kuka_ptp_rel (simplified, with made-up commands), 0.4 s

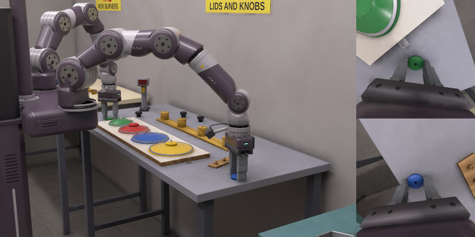R joints 46 55 20 59 0 45 -32, 415 -557 14, 0 -1 -100, 24 97 -1, 41. L joints 25 30 36 93 0 21 17, 397 342 14, 0 0 -100, -66 75 0, 41. Torso joints 623. Base. Camera -443 -1598 512, 51 83 -24, 85 -53 -1

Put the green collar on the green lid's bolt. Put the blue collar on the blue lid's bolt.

R: PTP_REL {A1 -0.07, A2 -2.16, A3 -0.02, A4 1.32, A5 0.00, A6 0.88, A7 0.06}
R: GRIP(34.7)
L: PTP_REL {A1 -0.01, A2 -2.10, A3 -0.60, A4 1.22, A5 -0.07, A6 1.50, A7 0.10}
L: GRIP(34.8)
